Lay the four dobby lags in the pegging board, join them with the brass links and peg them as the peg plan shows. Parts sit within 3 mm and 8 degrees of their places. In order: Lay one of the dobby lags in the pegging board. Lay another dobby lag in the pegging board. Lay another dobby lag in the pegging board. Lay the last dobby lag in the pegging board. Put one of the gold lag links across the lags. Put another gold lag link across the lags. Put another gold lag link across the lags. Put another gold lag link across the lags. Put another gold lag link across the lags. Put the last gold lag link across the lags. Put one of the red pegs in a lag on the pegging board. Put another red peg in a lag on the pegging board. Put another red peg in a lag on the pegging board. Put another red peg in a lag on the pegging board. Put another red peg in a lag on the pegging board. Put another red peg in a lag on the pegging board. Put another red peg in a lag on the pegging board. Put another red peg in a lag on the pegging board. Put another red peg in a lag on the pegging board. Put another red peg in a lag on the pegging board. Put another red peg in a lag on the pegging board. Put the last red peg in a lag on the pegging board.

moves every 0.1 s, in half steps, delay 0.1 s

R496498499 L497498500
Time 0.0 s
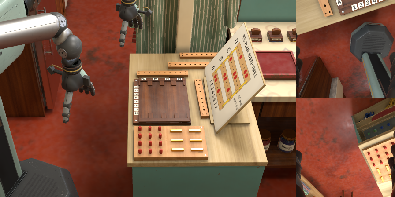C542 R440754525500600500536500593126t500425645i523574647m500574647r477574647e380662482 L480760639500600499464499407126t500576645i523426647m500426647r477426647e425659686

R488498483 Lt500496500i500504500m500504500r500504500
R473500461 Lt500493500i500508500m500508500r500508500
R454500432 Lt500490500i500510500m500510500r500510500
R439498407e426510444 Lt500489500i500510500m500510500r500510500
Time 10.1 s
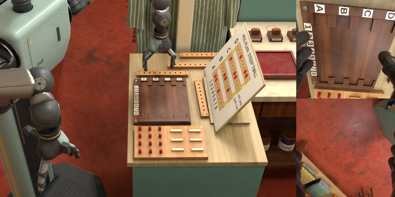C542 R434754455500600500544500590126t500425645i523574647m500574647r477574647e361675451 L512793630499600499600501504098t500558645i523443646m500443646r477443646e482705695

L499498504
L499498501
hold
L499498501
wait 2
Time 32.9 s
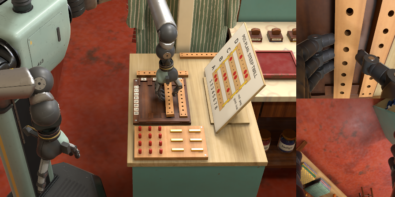C542 R434754455500600500544500590126t500425645i523574647m500574647r477574647e361676451 L523817609510599501599490502026t500522644i523478646m500478646r477478646e499717674

L501500501499500501500
L503502503499500504500
L503504503499500504500
L501504501500500503500
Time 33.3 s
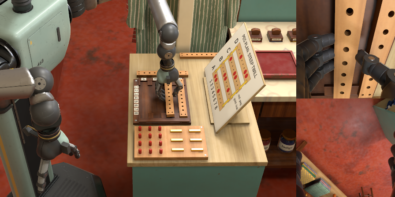C542 R434754455500600500544500590126t500425645i523574647m500574647r477574647e361676451 L524817609508600500600492502026t500522644i523478646m500478646r477478646e499717674

L499502499
L497500497
L497500497
L497500500497500500500
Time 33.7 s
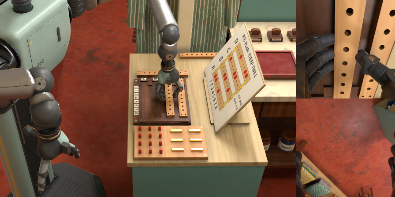C542 R434754455500600500544500590126t500425645i523574647m500574647r477574647e361676451 L523818608508600500600492502026t500522644i523478646m500478646r477478646e500718673

L496500502
L494500503499500501500
L496500502499500504500
L499502501499500507500
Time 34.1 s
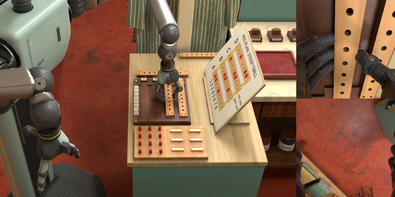C542 R434754455500600500544500590126t500425645i523574647m500574647r477574647e361676451 L523819608506600498600494502026t500522644i523479646m500479646r477479646e499718674

L501504501500500511500
L501506501500500514500
L501504501500500511500
hold
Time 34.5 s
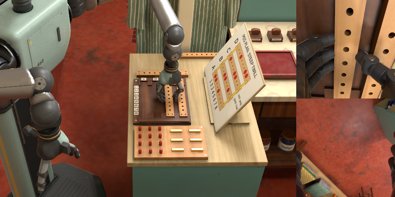C542 R434754455500600500544500590126t500425645i523574647m500574647r477574647e361676451 L524820608497600499600503502026t500522644i523479646m500479646r477479646e500719672

hold
L499498501
hold
Lt500488496i500507498m500507498r500508498
Lt500501500i500501500m500501500r500501500
L499496501i500499500m500499500r500499500
